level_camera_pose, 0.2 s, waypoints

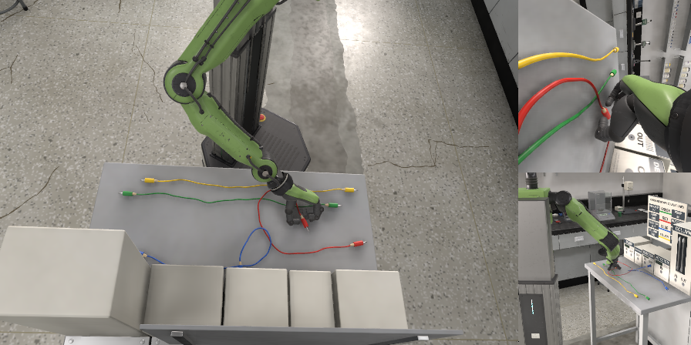R 217 1006 367, 16 70 -69, 97 0 23, 14, tips 17 26 106, 17 67 107, 6 43 74, -10 40 66. Base. Camera 1008, 8 88 46, 100 -9 0
R554752342516570431597500523014t500500500i500500500m500500500r500500500 B500500500

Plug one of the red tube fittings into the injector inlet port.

R554751342517571431597500524008t501504501i501496501m500500499
